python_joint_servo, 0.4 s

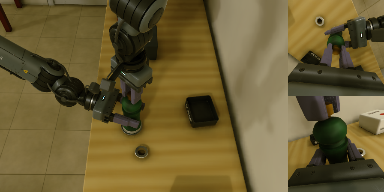R joints 13 -1 -69 46 22 22 -155, 439 146 935, 69 70 -17, 71 -70 0, 54. L joints 79 25 -117 94 -59 -12 -96, 425 133 1027, 0 0 -100, -96 -27 0, 23. Torso joints 771. Base. Camera 786 -60 1589, -49 32 -81, 50 86 4
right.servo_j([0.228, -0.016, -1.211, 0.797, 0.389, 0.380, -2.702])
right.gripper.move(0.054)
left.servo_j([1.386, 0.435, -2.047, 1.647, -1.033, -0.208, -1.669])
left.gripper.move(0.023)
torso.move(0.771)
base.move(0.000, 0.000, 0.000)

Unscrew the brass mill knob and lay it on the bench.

right.servo_j([0.228, -0.017, -1.210, 0.794, 0.389, 0.381, -2.701])
right.gripper.move(0.044)
left.servo_j([1.271, 0.481, -1.876, 1.627, -1.141, -0.287, -0.858])
left.gripper.move(0.000)
